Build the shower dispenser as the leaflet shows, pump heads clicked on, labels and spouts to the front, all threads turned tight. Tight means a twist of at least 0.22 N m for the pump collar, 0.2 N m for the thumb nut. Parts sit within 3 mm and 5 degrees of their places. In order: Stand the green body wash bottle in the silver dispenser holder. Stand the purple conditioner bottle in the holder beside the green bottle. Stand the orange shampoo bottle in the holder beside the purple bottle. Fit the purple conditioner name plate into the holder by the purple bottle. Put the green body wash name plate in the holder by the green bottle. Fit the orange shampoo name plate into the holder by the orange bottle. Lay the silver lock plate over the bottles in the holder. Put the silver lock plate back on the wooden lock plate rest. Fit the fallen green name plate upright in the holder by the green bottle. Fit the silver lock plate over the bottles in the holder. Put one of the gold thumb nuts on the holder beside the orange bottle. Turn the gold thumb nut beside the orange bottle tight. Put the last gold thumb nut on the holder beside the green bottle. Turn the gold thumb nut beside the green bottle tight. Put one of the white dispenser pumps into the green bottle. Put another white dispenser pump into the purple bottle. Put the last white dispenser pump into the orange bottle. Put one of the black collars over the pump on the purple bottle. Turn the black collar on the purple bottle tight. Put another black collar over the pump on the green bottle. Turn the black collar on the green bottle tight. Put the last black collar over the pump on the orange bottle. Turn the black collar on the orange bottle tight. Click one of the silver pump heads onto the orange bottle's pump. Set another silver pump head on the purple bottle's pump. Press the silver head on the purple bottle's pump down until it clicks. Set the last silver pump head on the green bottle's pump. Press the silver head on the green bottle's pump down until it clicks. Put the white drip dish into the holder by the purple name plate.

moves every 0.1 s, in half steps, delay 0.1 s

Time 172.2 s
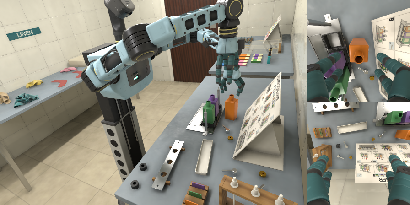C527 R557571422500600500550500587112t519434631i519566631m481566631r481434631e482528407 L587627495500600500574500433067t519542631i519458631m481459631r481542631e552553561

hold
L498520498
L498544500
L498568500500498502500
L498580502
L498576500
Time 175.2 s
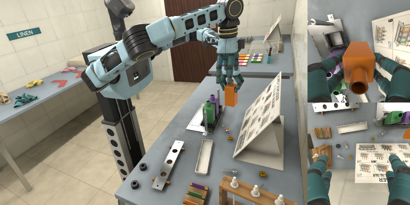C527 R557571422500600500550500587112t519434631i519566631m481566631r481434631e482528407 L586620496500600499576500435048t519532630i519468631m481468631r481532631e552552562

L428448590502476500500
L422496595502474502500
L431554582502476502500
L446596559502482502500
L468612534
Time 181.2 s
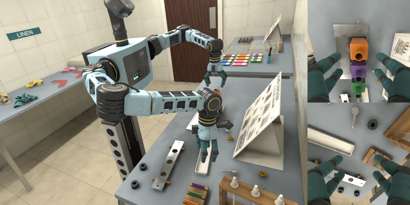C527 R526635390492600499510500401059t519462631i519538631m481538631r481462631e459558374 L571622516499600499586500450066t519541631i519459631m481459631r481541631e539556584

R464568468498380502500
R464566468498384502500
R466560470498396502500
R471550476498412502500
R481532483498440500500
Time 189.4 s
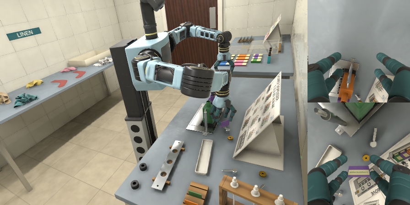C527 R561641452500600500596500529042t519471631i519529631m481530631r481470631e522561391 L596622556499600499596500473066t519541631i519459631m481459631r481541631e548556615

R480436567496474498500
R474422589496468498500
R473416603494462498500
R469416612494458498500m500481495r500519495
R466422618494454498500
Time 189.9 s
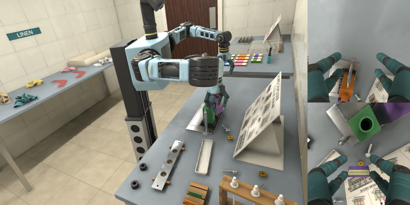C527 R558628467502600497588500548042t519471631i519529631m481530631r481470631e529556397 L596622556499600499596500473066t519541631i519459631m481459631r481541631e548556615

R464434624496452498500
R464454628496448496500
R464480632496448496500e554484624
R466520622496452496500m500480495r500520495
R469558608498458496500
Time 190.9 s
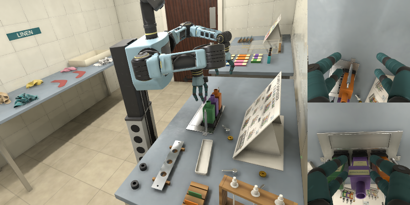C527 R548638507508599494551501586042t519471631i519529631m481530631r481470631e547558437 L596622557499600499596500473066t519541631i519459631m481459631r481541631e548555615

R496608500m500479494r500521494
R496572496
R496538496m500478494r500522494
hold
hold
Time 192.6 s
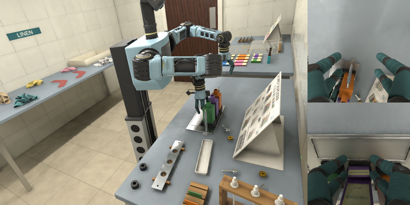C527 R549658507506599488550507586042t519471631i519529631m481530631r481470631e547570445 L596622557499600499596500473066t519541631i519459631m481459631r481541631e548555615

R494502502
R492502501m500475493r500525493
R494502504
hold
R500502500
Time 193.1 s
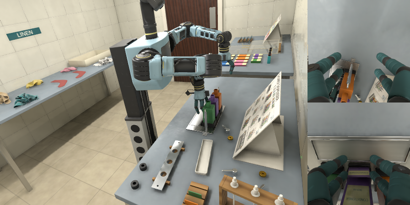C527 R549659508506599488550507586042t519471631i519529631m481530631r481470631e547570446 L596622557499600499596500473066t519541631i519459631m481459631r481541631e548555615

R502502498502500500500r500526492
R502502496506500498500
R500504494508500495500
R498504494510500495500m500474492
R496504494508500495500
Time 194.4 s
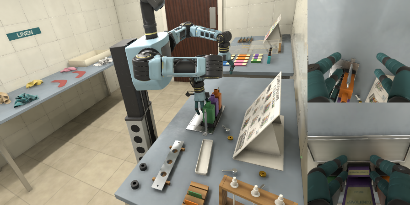C527 R549660507509599494550501586042t519471631i519529631m481530631r481470631e547570442 L596622557499600499596500473066t519541631i519459631m481459631r481541631e548555615

hold
R498502498
R498506498m500472492
R498506498
R498506498m500472491r500529491
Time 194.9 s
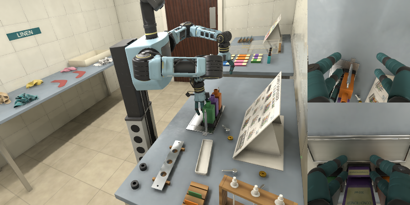C527 R549660507509599494550501586042t519471631i519529631m481530631r481470631e547570442 L596622557499600499596500473066t519541631i519459631m481459631r481541631e548555615

hold
Rt500494500i500507500m500478493r500523493
Rt500491500i500510500m500482495r500519494
Rt500492500m500484495r500517495
Rm500485496r500516495
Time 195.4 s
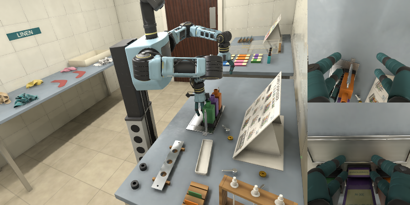C527 R549661507509599494550501586051t519466631i519533631m481530631r481470631e546571442 L596622557499600499596500473066t519541631i519459631m481459631r481541631e548555615

Rm500486496r500514496
Rm500487497r500513497
Rm500489497r500511497
Rm500490498r500510498
Rm500492498r500508498
Rm500493499r500507499
Rm500494499r500505499
Rm500496499r500504499
Rm500497500r500502500
Rm500498500r500501500
Rm500499500r500500501
Rm500501500r500499500
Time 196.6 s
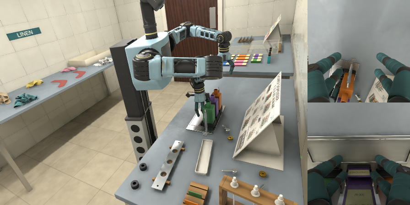C527 R549661507509599494550501586060t519462631i519538631m481532631r481468630e546571442 L596622557499600499596500473066t519541631i519459631m481459631r481541631e548555615

Rm500502500r500498500
Rm500503500r500497500
Rm500504500r500496500
Rm500505500r500496500
Rr500496500
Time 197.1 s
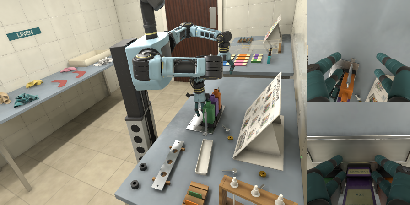C527 R549661507509599494550501586060t519462631i519538631m481534631r481465631e546571442 L596622557499600499596500473066t519541631i519459631m481459631r481541631e548555615

hold
hold
hold
hold
hold
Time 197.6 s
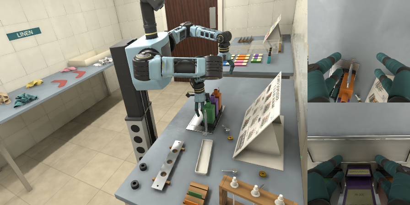C527 R549661507509599494550501586060t519462631i519538631m481538631r481462631e546571442 L596622557499600499596500473066t519541631i519459631m481459631r481541631e548555615

hold
hold
hold
hold
hold
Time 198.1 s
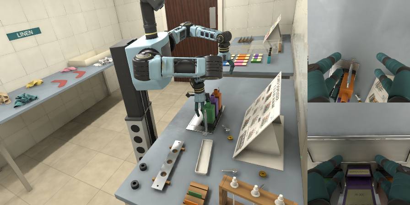C527 R549661507509599494550501586060t519462631i519538631m481538631r481461631e546571442 L596622557499600499596500473066t519541631i519459631m481459631r481541631e548555615

hold
hold
hold
hold
hold
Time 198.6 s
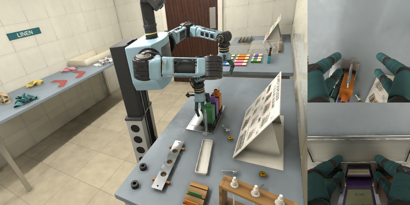C527 R549661507509599494550501586060t519462631i519538631m481538631r481461631e546571442 L596622557499600499596500473066t519541631i519459631m481459631r481541631e548555615

hold
hold
hold
hold
hold
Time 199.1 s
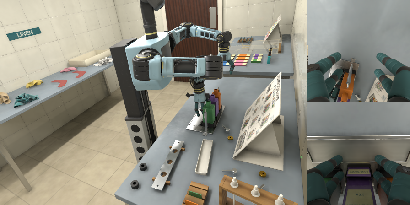C527 R549661507509599494550501586060t519462631i519538631m481538631r481461631e546571442 L596622557499600499596500473066t519541631i519459631m481459631r481541631e548555615

hold
hold
hold
hold
hold
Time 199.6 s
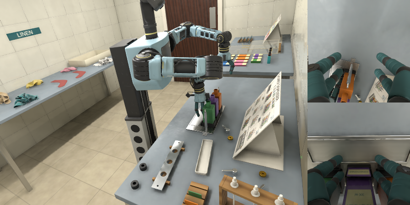C527 R549661507509599494550501586060t519462631i519538631m481538631r481461631e546571442 L596622557499600499596500473066t519541631i519459631m481459631r481541631e548555615

hold
R496496500 L498496498
R490480503 L498480498
R486458505 L496466498
R486432505 L496468500
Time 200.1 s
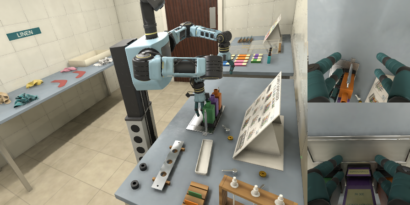C527 R549661507509599494550501586060t519462631i519538631m481538631r481461631e547570442 L597622556499600499596500473066t519541631i519459631m481459631r481541631e548555615

R488410503
R492388501
R496374500 L498496498
R496378500500500500500
R496394498
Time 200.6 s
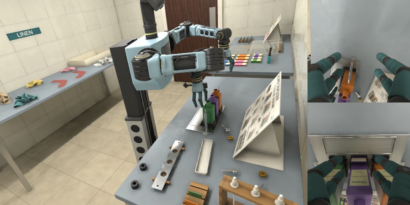C527 R547642508509599494550500586060t519462631i519538631m481538631r481461631e547561440 L596618557499600499596500473066t519541631i519459631m481459631r481541631e548555615

R496428498
hold
hold
hold
hold
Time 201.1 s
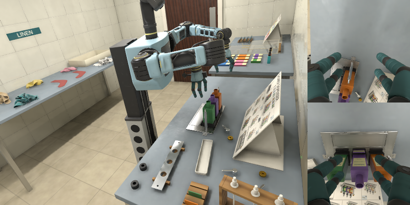C527 R547629508509599494550500586060t519462631i519538631m481538631r481461631e547554437 L596618557499600499596500473066t519541631i519459631m481459631r481541631e548555615

hold
B498498499
B493493495
B484485490
B476478485
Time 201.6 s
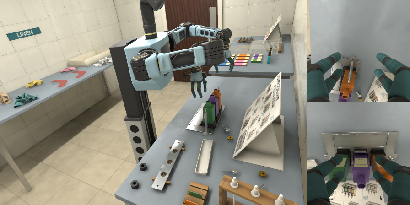C527 R545629506509599494551501586060t519462631i519538631m481538631r481461631e545554436 L595618555499600499596501472066t519541631i519459631m481459631r481541631e547555614

B469471481
B462465477
B457461474
B454458472
B452457471
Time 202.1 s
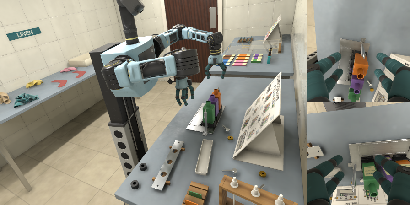C527 R520628488509599493558500581060t519462631i519538631m481538631r481461631e518554420 L574618532499600499593500464066t519541631i519459631m481459631r481541631e533555597

B451456470
B452457470
B455459472
B459463475
B464467478
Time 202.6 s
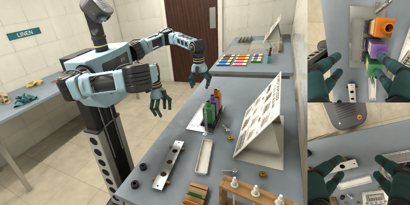C527 R486628469508599492567500574060t519462631i519538631m481538631r481461631e476554401 L544617506499600499589500454066t519541631i519459631m481459631r481541631e511555576

B470473482
B478479486
B486487491
B494494496
B499493496
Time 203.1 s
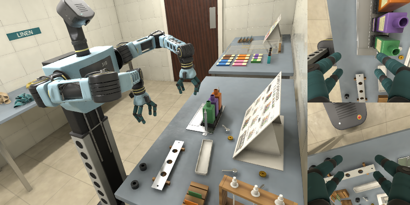C527 R468628460508599492571500571060t519462631i519538631m481538631r481461631e452554393 L529617495499600500586500449066t519541631i519459631m481459631r481541631e498555564

B500484491
B499471483
B497459476
B496448471
B495442467
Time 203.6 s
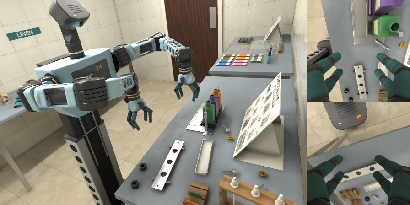C527 R460629445507599491575501566060t519462631i519538631m481538631r481461631e440554380 L523618476499600499583500444066t519541631i519459631m481459631r481541631e495555550

B495438465
B495438464
B495440465
B495444467
B496451471
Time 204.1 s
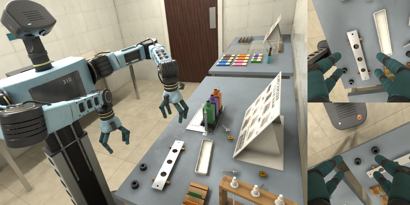C527 R435628410506599491583501556060t519462631i519538631m481538631r481461631e408554350 L501618433499600500575501434066t519541631i519459631m481459631r481541631e484555511

B497460477
B498472484
R504500506 B499484491
hold
hold
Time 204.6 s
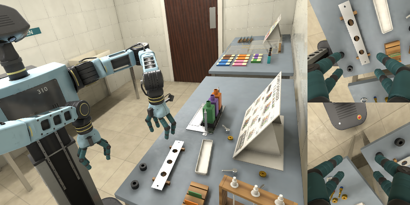C527 R421628394506599491586500550060t519462631i519538631m481538631r481461631e387554334 L488617412499600500570500429066t519541631i519459631m481459631r481541631e475555488

hold
hold
hold
hold
hold
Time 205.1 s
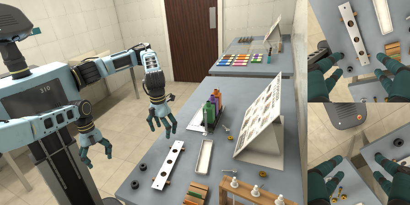C527 R422628395505599490586500550060t519462631i519538631m481538631r481461631e387554334 L489618413499600500570500429066t519541631i519459631m481459631r481541631e475555488

hold
hold
hold
hold
L510516477500494500500t500497500i500503500m500503500r500497500
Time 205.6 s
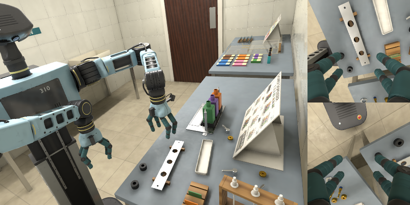C527 R422628395505599490586501550060t519462631i519538631m481538631r481461631e387554334 L489618413499600499570500429066t519541631i519459631m481459631r481541631e475555488

L525538453498490502500t500494500i500509500m500509500r500492500
L543562427496482504500t500497500i500503500m500503500r500497500
L554578407494478504500t500492500i500512499m500512499r500488499
L561588396494476504500t500501500i500498500m500498500r500502500
L563592390492474501500r500503500
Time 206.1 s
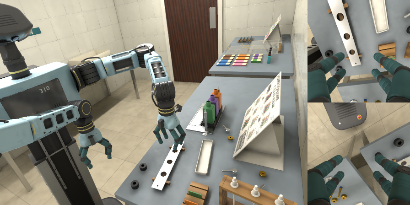C527 R422628395505599490586501550060t519462631i519538631m481538631r481461631e387554334 L496628401496600498577502436051t519534631i519467631m481467631r481533631e480555477

L563594388492474501500
L561592390490474501500
L554584399492476501500
L545570415492478499500
L530546444
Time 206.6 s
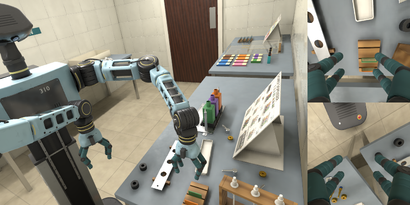C527 R422628395505599490586501550060t519462631i519538631m481538631r481461631e387554334 L509646380494600493587502450059t519538631i519463631m481463631r481538631e482563451

L514524471
hold
hold
hold
hold
